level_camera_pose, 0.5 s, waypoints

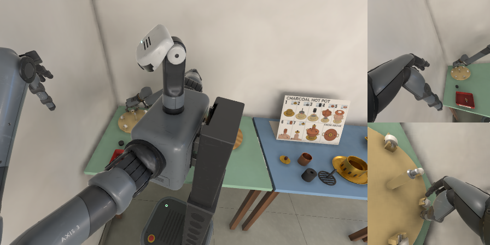R -341 885 1073, -16 93 34, -98 -10 -19, 26, tips 16 17 124, 26 75 125, 6 44 72, -13 40 65. L -359 297 430, 12 94 31, 49 21 -85, 96, tips 17 13 122, 29 -106 123, 6 -107 125, -18 -107 121. Base. Camera 1678, 3 68 73, 100 -5 0
R415721518484593534402490481026t500500500i500500500m500500500r500500500 L410574357512594531549521415096t500500500i500500500m500500500r500500500 B500500500

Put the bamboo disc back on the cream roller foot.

R415716518484593534402490481025t500499500m500499503r500500502
